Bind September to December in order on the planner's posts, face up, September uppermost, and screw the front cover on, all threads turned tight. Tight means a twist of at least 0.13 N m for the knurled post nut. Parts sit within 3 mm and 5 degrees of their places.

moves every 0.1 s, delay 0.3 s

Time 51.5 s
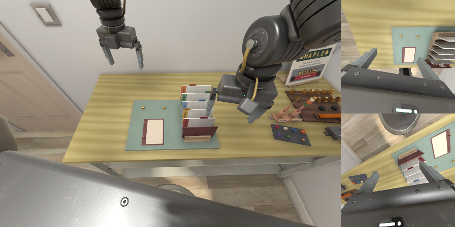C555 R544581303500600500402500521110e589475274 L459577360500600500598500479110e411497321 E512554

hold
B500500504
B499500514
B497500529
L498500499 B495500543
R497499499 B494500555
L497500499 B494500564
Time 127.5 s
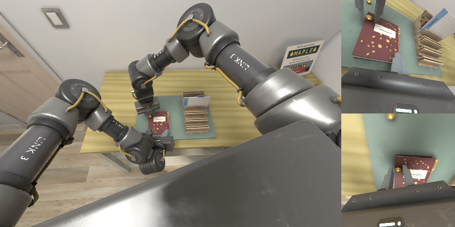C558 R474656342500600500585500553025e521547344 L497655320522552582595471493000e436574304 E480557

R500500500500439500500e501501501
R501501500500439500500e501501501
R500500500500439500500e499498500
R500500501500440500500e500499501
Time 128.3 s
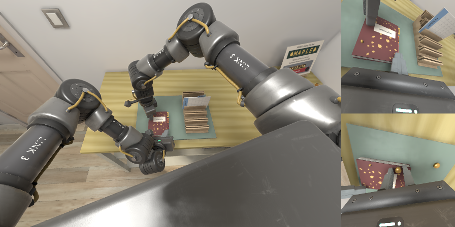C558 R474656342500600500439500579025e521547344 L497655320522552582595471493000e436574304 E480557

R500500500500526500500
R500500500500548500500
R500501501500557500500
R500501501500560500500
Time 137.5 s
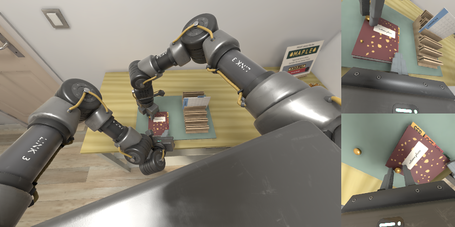C558 R474656342500600500588500452026e523551345 L497655320522552582595471493000e436573304 E480557

R500500500500440500500e499498500
R500501500500440500500e500499501
R500500501500439500500e500499501
R500500501500439500500e501501501
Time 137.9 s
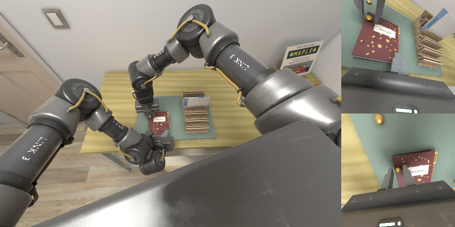C558 R474656342500600500595500533026e521547344 L497655320522552582595471493000e436573304 E480557

R500500501500439501500e502499501
R500501500500440501500e501501500
R500500500500440500500e499500499
R500500500500440500500e498498499
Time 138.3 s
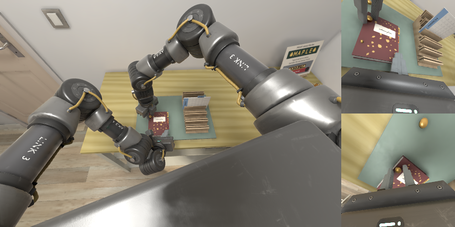C558 R474656342500600500539500592026e521547344 L497655320522552582595471493000e436574304 E480557

R501501500500439500500e501500501
R500500501500441500500e502502502
R500500501500449500500e501503501 Le498502499
R500500501500462500481
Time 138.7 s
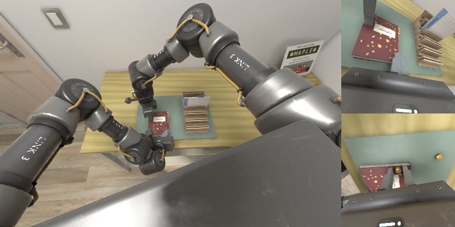C558 R474656342500600500459500591026e521547344 L497655320522553582595471493000e436573304 E480557

R500501500500492500500
R500500500500523500500
R500500500500546500500
R500500500500556500500
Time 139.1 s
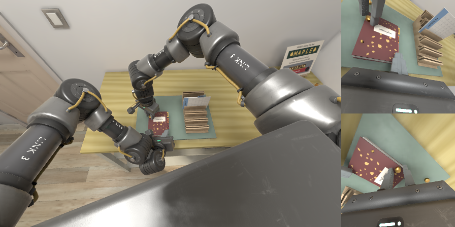C558 R474656342500600500413500550017e521547344 L497655320522552582595471493000e436573304 E480557

R500500500500560500500
R500500500500561500500
R499500500500560500500
R499500500499561500500
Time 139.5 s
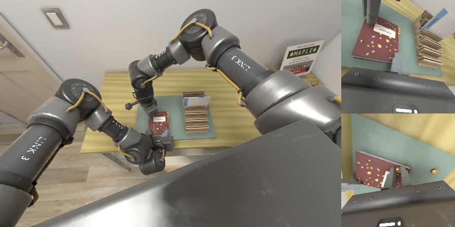C558 R474656342500600500459500591016e525553345 L497655320522553582595471493000e436573304 E480557

R500500501499561500500
R500500501499561500500 L499503500
R500500500499561500500
R499500500499561500500e502504500
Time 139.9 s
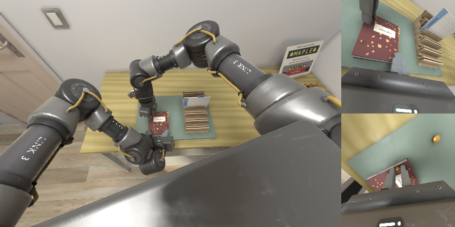C558 R474656342500600500540500592016e528559346 L497655320522552582595471493000e436573304 E480557

R499500500499560500500
R499500500500560500500e500498500
R500500500499561500500e499501500
R500500500499561500500e499500500
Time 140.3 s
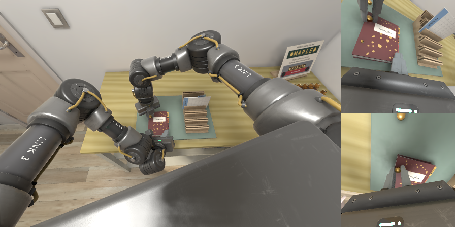C558 R474656342500600500595500532016e529563346 L497655320522553582595471493000e436573304 E480557

R500500500499561500500e500501500
R500500500499561500500e498498500
R500500500499561500500
R500500500499561500500e499500500
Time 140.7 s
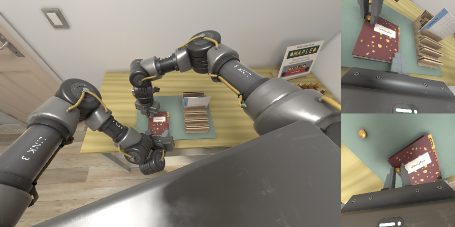C558 R474656342500600500587500451016e529563346 L497655320522552582595471493000e436573304 E480557

R500500500499560500500
R500499500499559500500e500497501
R500500500499552500500
R500500500499540500500e499501500
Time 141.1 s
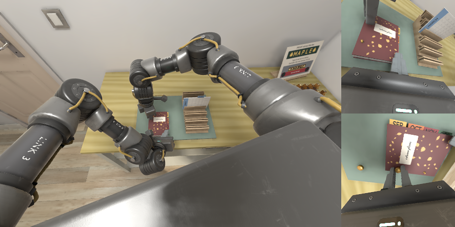C558 R474657342500600500523500403016e529564346 L497655320522552582595471493000e436573304 E480557

R500500500499524500500
hold
hold
hold
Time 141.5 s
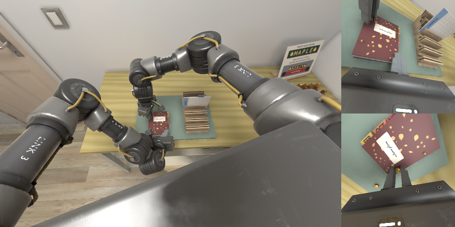C558 R474656342500600500459500409016e529564346 L497655320522553582595471493000e436573304 E480557

R500499500499483500510
R500499500499465500500
R500500500500451500500
R500500500500444500500e495485500
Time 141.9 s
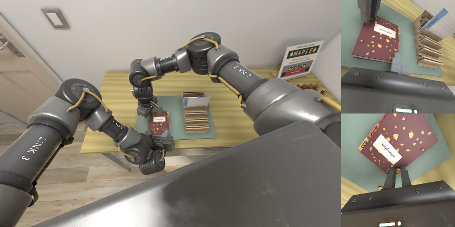C558 R474656342500600500457500410016e529564346 L497655320522552582595471493000e436573304 E480557

R500500500500440500500
R500500501500440500500
R500500500500440500500e492485499
R500500500500439500500 Le499501501
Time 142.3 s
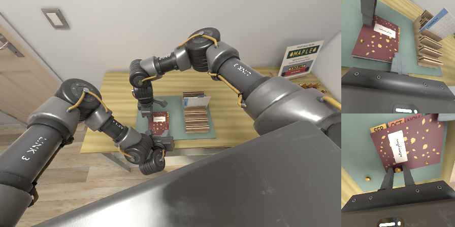C558 R473656342500600500524500403026e527558346 L497655320522552582595471493000e436573304 E480557

R500500500500440500500
R500500501500439501500
R501501500500439500500
R500500501500439500500
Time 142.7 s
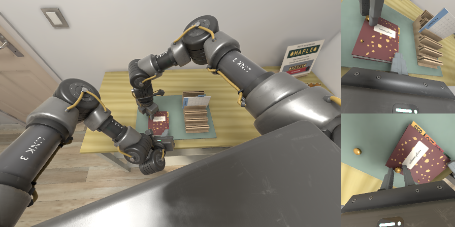C558 R474656342500600500588500452026e524552345 L497654320522553582595471493000e436573304 E480557

R500500500500439500500e494491497
R500500500500440501500e500498500 Le496504499
R500500500500440501500e501500500
R500500501500439500500e500500501
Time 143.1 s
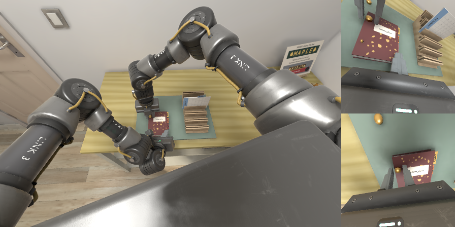C558 R474656342500600500594500533026e521547344 L497655320522553582595471493000e436573304 E480557

R500501501500439500500e499499501
R500501500500440500500e499499500
R500500500500439500500e500499501
R500500500500440500500e501501501
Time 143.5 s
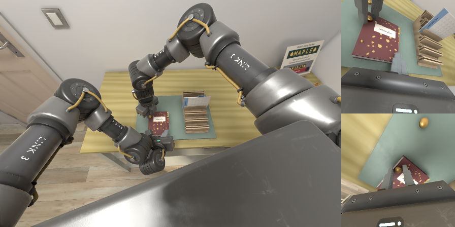C558 R474656342500600500539500592026e521547344 L497655320522553582595471493000e436573304 E480557

R500500501500440501500e502500501
R500501501500441501500e502502501
R500500501500448500500
R500500500500462500482
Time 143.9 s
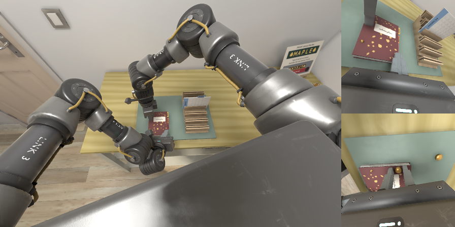C558 R474656342500600500458500591026e521547344 L497655320522552582595471493000e436574304 E480557

R500500500500493500500
R500500500500524500500
R500501501500547500500
R500501501500556500500
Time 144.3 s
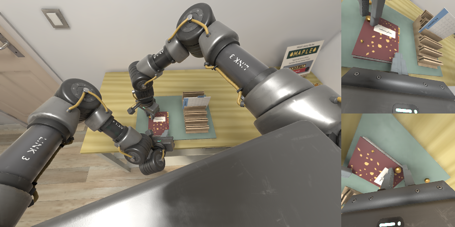C558 R474656342500600500413500550024e521546344 L497655320522552582595471493000e436573304 E480557

R500500500500560500500
R500500500500561500500
R500501500499561500500
R500500500499561500500
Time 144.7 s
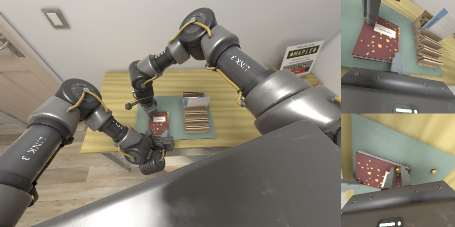C558 R473656342499600500459500591015e524552345 L497655320522552582595471493000e436573304 E480557

R500500500499561500500
R500500500499561500500
R500500499499561500500
R500500499499560500500
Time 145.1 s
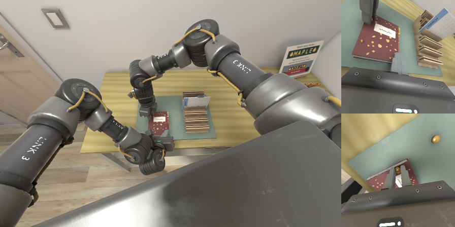C558 R474656342499600500540500592015e527559346 L497655320522552582595471493000e436573304 E480557

R500500499499560500500e501504500
R500500500499560500500e499499500
R500500500499561500500e498497500
R500500500499561500500e500501500
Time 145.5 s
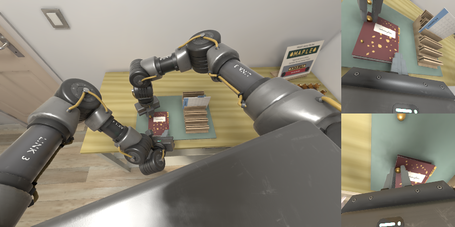C558 R474656342500600500595500532015e529564346 L497655320522552582595471493000e436573304 E480557

R500500500499561500500e499500500
R500500500499561500500e500502500
R500500500499561500500e499501500
R500500500500561500500e499499500
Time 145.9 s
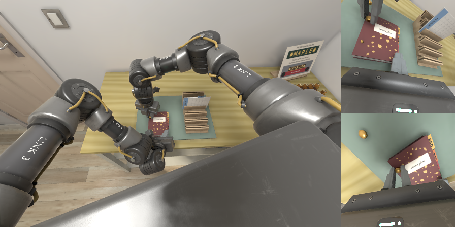C558 R474656342500600500587500451015e529563346 L497655320522552582595471493000e436573304 E480557

R499500500500561500500e500499500
R499500500499559500500e499500500
R499500500499551500500e499499500
R499500501500540500500
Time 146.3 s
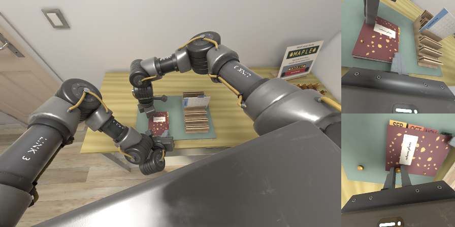C558 R474657342500600500522500402015e529563346 L497655320522552582595471493000e436573304 E480557

R500500501500524500500
hold
hold
hold
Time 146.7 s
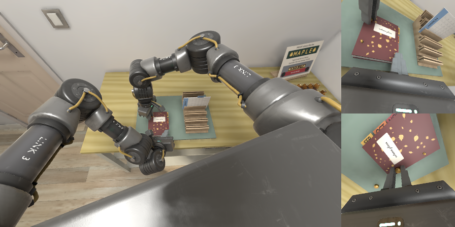C558 R474657342500600500459500409015e529564346 L497655320522552582595471493000e436573304 E480557

R500500501500483500511
R499500501500465500500
R499500501500451500500e494485500
R500500500500444500500
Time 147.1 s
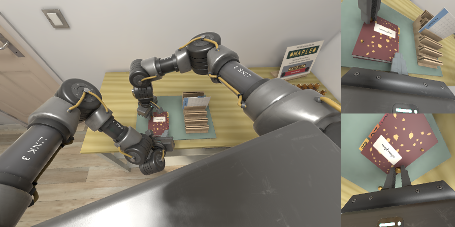C558 R474657342500600500457500410015e529564346 L497655320522552582595471493000e436573304 E480557

R500500500500441500500
R500500499500439500500
R500500500500439500500e492482498
R500500500500439500500
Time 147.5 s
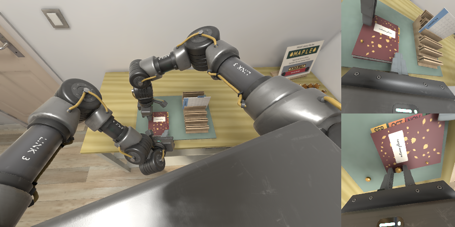C558 R474657342500600500523500403026e527558346 L497655320522552582595471493000e436573304 E480557

R500500501500440500500
R500500500500439500500
R500500500500440500500
R500500501500440501500
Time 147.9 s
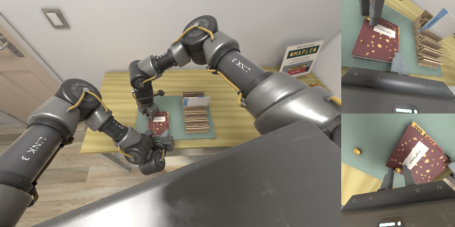C558 R473656342500600500588500452026e524552345 L497655320522552582595471493000e436573304 E480557

R500500501500439500500e496493499
R500500500500439500500e500499501
R500501500500440500500e500502500
R501501500500439500500e500498501
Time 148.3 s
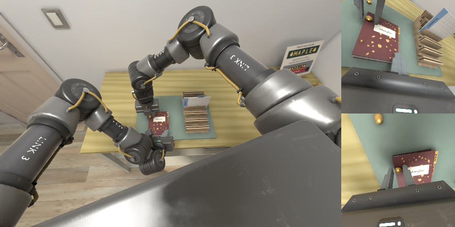C558 R474656342500600500595500533026e521547344 L497655320522552582595471493000e436573304 E480557

R500500501500439500500e500499501
R500500500500439500500e501501501
R500500500500440501500e502500501
R500501501500440501500e501500501 Le499500499
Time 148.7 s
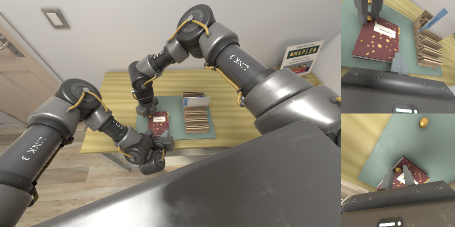C558 R474656342500600500539500592026e521547344 L497655320522552582595471493000e436573304 E480557

R500500501500440500500e500499501
R500501500500441500500e499499500
R500500500500448500500e501501501
R500500501500462500481e502503501
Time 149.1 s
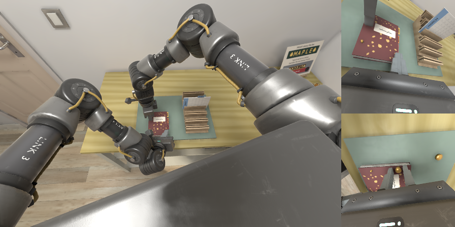C558 R474657342499600500459500591026e521548344 L497655320522553582595471493000e436573304 E480557

R500500501500493500500
R500501500500524500500
R500500500500546500500
R500500500500556500500
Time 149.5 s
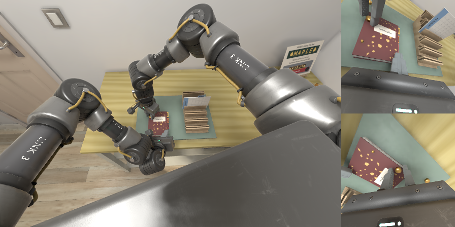C558 R474656342500600500413500550026e522548344 L497655320522552582595471493000e436573304 E480557

R500500500500560500500
R500500500499560500500
R500500500499561500500
R500500500499560500500
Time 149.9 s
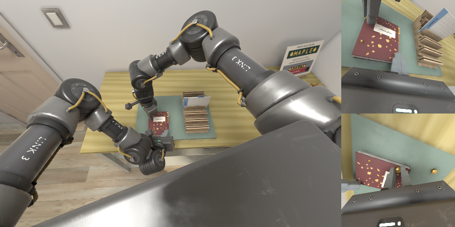C558 R474656342500600500459500591015e525554345 L497655320522552582595471493000e436573304 E480557

R500500500499560500500
R499500500499560500500
R499500500499561500500e503510500
R500500500499561500500e501503500
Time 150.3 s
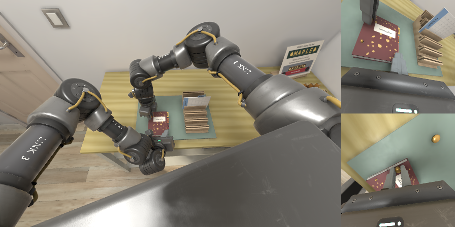C558 R474656342500600500540500592015e528560346 L497655320522553582595471493000e436573304 E480557

R500500500499560500500
R500500500499561500500e500500500
R500500500499560500500
R500500500500561500500e499498500
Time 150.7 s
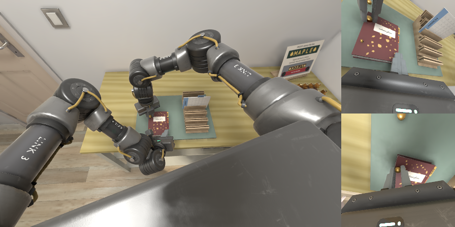C558 R474656342500600500595500532015e529563346 L497655320522553582595471493000e436573304 E480557

R500500500499561500500e498498500
R500500500499560500500e498498500
R500500500499561500500e499500500
R500500500499561500500e499502500
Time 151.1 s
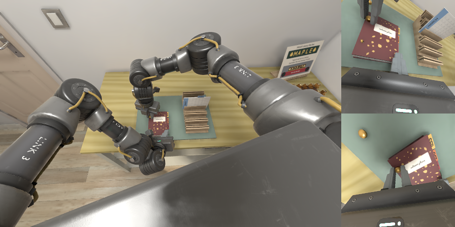C558 R474657342500600500587500451015e529563346 L497655320522552582595471493000e436573304 E480557

R500500500499561500500e499501500
R500500500499559500500e499502500
R500500500499551500500e500502500
R500500500499541500500e499496501
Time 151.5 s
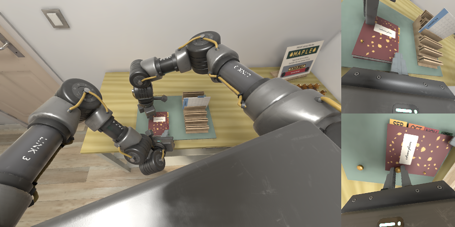C558 R473657342500600500523500403015e529564346 L497655320522552582595471493000e436573304 E480557

R500500500499524500500
R500500500499510500500
hold
hold
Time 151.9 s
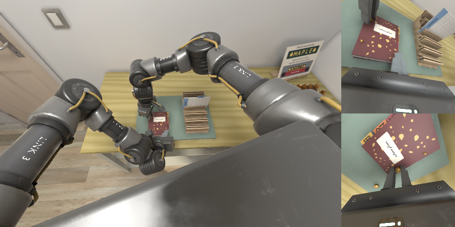C558 R473656342500600500459500409015e528562346 L497654320522552582595471493000e435573304 E480557

hold
R500500500499483500510
R500500500500465500500
R500500500500451500500e497487500
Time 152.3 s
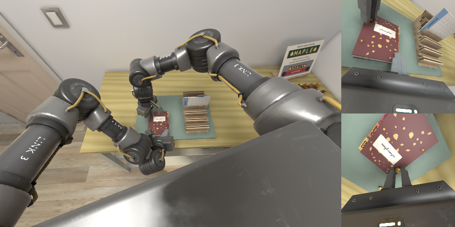C558 R473656342500600500455500410015e528562346 L497654320522552582595471493000e435573304 E480557

R500500500500445500500
R500500500500441500500
R500500500500439500500e493482498
R500500500500439500500
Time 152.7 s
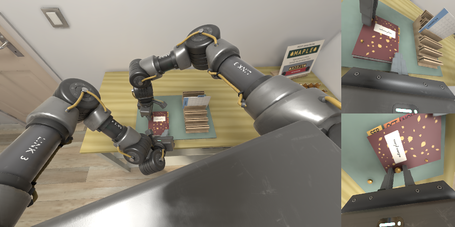C558 R474656342500600500513500401025e527558346 L497654320522552582595471493000e435573304 E480557

R500500501500439500500
R500500500500440500500
R500500501500440500500e491484497
R500500501500440500500e493488497
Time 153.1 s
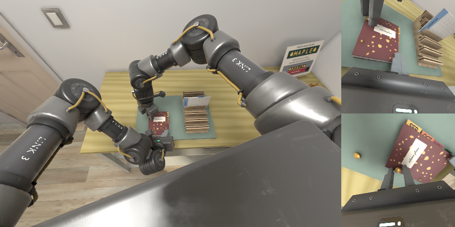C558 R474656342500600500582500443025e524552345 L497655320522552582595471493000e436573304 E480557

R500500500500439500500
R500500500500439500500e499498500
R500500501500439500500e502502502
R500500501500440500500
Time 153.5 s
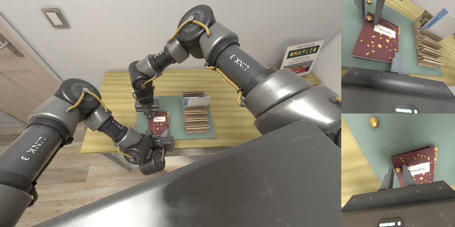C558 R474656342500600500597500522025e521547344 L497654320522552582595471493000e435573304 E480557

R501501500500440501500e501500500
R500500500500439501500e501500500
R500500500500439500500e502501502
R500500501500439500500e499499500
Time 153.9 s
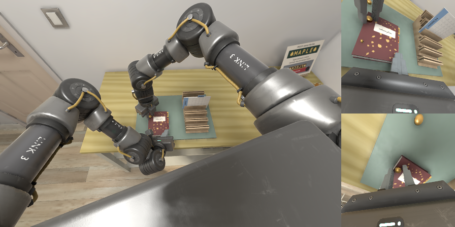C558 R474656342500600500549500587025e521546344 L497654320522552582595471493000e435573304 E480557

R500501500500439500500e500500501
R500500501500440500500e501501501
R500500500500441500500e501501501
R500500500500449500500e501501501
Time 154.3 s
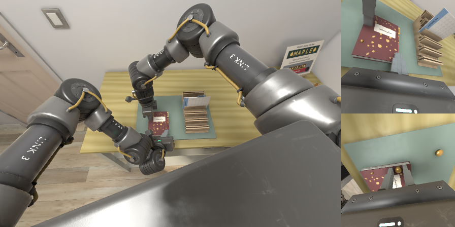C558 R474656342500600500468500595025e521547344 L497655320522552582595471493000e436573304 E480557

R500500500500462500482
R500501501500492500500
R500500501500523500500
R500500500500546500500
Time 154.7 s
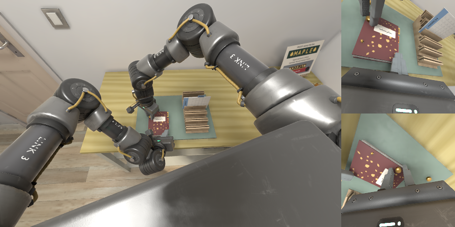C558 R474656342500600500415500552025e521547344 L497654320522552582595471493000e436573304 E480557

R500500500500556500500
R500500500500560500500
R500500500500561500500
R500500500499561500500
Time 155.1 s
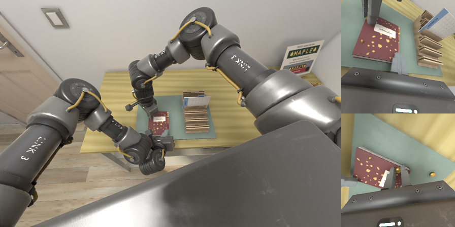C558 R474656342500600500450500586015e524551345 L497654320522552582595471493000e436573304 E480557

R500500500499561500500
R500500500500561500500
R500500500500558500500
R500500500500491500500 L500500500500500500500
